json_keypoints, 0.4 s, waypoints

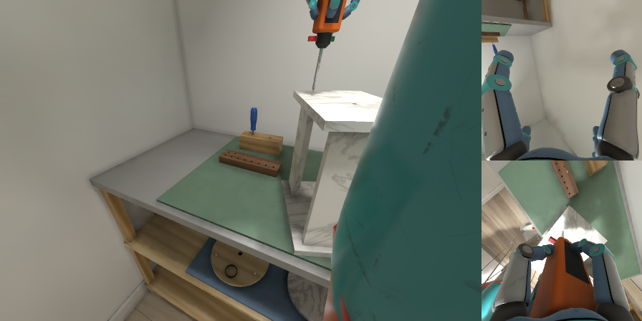R 245 -531 473, 2 0 -100, -91 -42 -2, 35, tips 0 -23 122, 26 0 122, 0 26 123, -22 0 122. L 400 352 233, 74 -67 -2, 49 57 -66, 126, tips 0 86 115, 86 0 115, 0 -86 115, -86 0 115. Base. Head -55 30. Camera 128 -74 401, 50 -71 -50, -82 -58 0
{"right": {"points": [243.1, -531.3, 592.6, 270.2, -519.5, 473.0, 220.0, -542.8, 472.1], "thumb": [0.0, -22.7, 122.2], "index": [26.5, 0.0, 122.5], "middle": [0.0, 26.1, 122.5], "ring": [-22.4, 0.0, 122.0]}, "left": {"points": [310.6, 431.8, 235.2, 435.9, 393.1, 184.8, 363.6, 310.0, 280.8], "thumb": [0.0, 86.3, 114.9], "index": [85.8, 0.0, 115.0], "middle": [0.0, -85.8, 115.2], "ring": [-86.2, 0.0, 114.7]}, "base": [0.0, 0.0, 0.000], "head": [-0.956, 0.522]}

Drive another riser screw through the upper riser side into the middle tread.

{"right": {"points": [281.5, -537.6, 624.4, 322.1, -524.1, 510.5, 285.3, -540.1, 502.8], "thumb": [0.0, 14.2, 93.3], "index": [-22.4, 0.0, 77.5], "middle": [0.0, -22.2, 76.3], "ring": [23.3, 0.0, 76.3]}, "left": {"points": [310.4, 432.1, 234.8, 435.7, 393.4, 184.4, 363.5, 310.4, 280.5], "thumb": [0.0, 86.2, 114.9], "index": [85.5, 0.0, 115.0], "middle": [0.0, -86.1, 115.2], "ring": [-86.2, 0.0, 115.2]}, "base": [-0.1, 0.0, 0.000]}
